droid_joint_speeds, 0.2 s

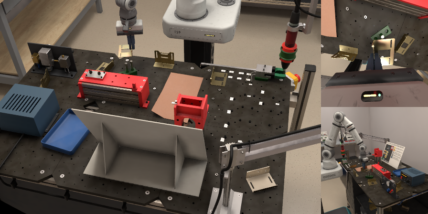R joints 32 19 132 -1 28 -48, 380 -197 130, 0 -1 -100, 30 -95 0, 1. Torso joints 576. Camera 1741 379 1125, -69 -24 -68, -27 96 -6

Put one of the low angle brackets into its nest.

[-0.68, -0.13, 0.14, 0.00, -0.01, 1.61, 1.00, 0.000]
